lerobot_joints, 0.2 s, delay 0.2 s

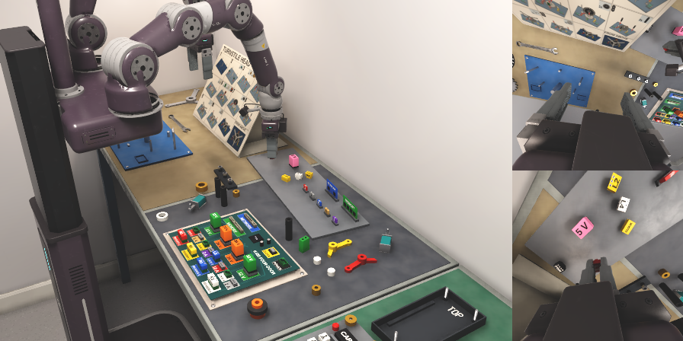R joints -12 67 9 82 1 22 50, 501 -96 67, 1 1 -100, -63 -78 -1, 13. L joints -7 11 26 111 0 32 7, 388 148 288, 0 0 -100, 0 -100 0, 94. Torso joints 921. Base. Camera -301 -1407 846, 43 76 -48, 86 -51 -3
{"right_j1.pos": -11.7, "right_j2.pos": 67.2, "right_j3.pos": 8.8, "right_j4.pos": 81.6, "right_j5.pos": 0.9, "right_j6.pos": 21.6, "right_j7.pos": 49.8, "right_grip.pos": 14, "left_j1.pos": -7.3, "left_j2.pos": 11.3, "left_j3.pos": 25.7, "left_j4.pos": 110.8, "left_j5.pos": 0.0, "left_j6.pos": 32.2, "left_j7.pos": 7.2, "left_grip.pos": 100, "t1.pos": 920.7, "forward.pos": 0.0, "left.pos": 0.0, "turn_left.pos": 0.0}

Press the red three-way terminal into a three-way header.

{"right_j1.pos": -6.0, "right_j2.pos": 49.3, "right_j3.pos": 19.8, "right_j4.pos": 107.3, "right_j5.pos": 0.6, "right_j6.pos": 3.5, "right_j7.pos": 6.6, "right_grip.pos": 0, "left_j1.pos": -7.3, "left_j2.pos": 11.4, "left_j3.pos": 25.7, "left_j4.pos": 110.7, "left_j5.pos": 0.0, "left_j6.pos": 32.3, "left_j7.pos": 7.3, "left_grip.pos": 100, "t1.pos": 920.6, "forward.pos": 0.1, "left.pos": 0.0, "turn_left.pos": 0.0}
